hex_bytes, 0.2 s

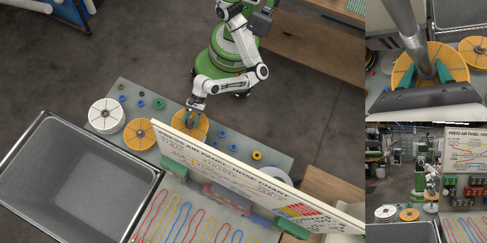R 20 1333 520, -29 61 -73, -93 0 37, 49. Base. Camera 1548, -1 93 37, 100 1 0

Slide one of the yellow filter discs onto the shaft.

6287FA965800800800966800800800
